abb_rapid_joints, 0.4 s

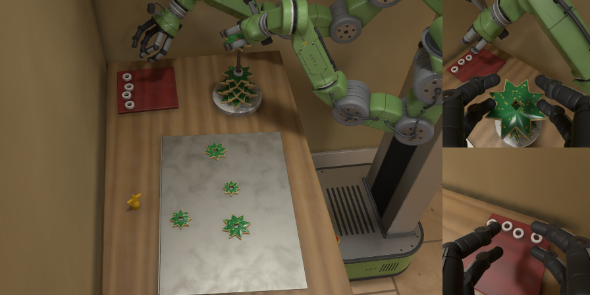R joints 8 32 49 37 50 -88 88, 800 -194 1001, 70 31 -65, 40 -92 -1, 36, tips 18 -26 147, 18 26 147, -18 26 147, -18 -26 147. L joints -21 2 84 63 73 -130 120, 533 -89 1126, 44 -63 -64, -82 -57 0, 43, tips 18 31 146, 18 -28 146, -18 -36 146, -18 36 146. Torso joints 603. Base. Camera 720 1025 2013, -8 -62 -78, -99 12 1
T_ROB_R: MoveAbsJ [7.6,32.0,48.9,37.1,50.2,-88.4,87.9], vmax, fine, tool0;
T_ROB_R: g_MoveTo 36.4;
T_ROB_R: Set_thumb [18.4,-26.3,146.8];
T_ROB_R: Set_index [18.4,26.1,146.6];
T_ROB_R: Set_middle [-18.4,26.2,146.6];
T_ROB_R: Set_ring [-18.4,-26.1,146.9];
T_ROB_L: MoveAbsJ [-20.7,2.2,83.8,63.4,73.1,-129.7,119.7], vmax, fine, tool0;
T_ROB_L: g_MoveTo 42.8;
T_ROB_L: Set_thumb [18.4,30.7,145.8];
T_ROB_L: Set_index [18.4,-28.0,145.8];
T_ROB_L: Set_middle [-18.4,-35.5,146.2];
T_ROB_L: Set_ring [-18.4,36.5,146.2];
Set_torso [602.7];
Set_base [0.0,0.0,0.0];

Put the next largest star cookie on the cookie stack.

T_ROB_R: MoveAbsJ [7.2,47.3,29.3,27.3,41.3,-68.7,79.7], vmax, fine, tool0;
T_ROB_R: Set_thumb [18.4,-26.8,146.9];
T_ROB_R: Set_index [18.4,26.6,146.7];
T_ROB_R: Set_middle [-18.4,26.9,146.5];
T_ROB_R: Set_ring [-18.4,-26.0,146.9];
T_ROB_L: MoveAbsJ [-21.9,1.0,84.1,64.0,73.5,-129.6,119.3], vmax, fine, tool0;
T_ROB_L: g_MoveTo 42.5;
T_ROB_L: Set_thumb [18.4,30.6,145.6];
T_ROB_L: Set_index [18.4,-28.5,145.6];
T_ROB_L: Set_middle [-18.4,-28.4,145.3];
T_ROB_L: Set_ring [-18.4,29.3,145.3];
Set_base [-0.1,0.0,0.0];
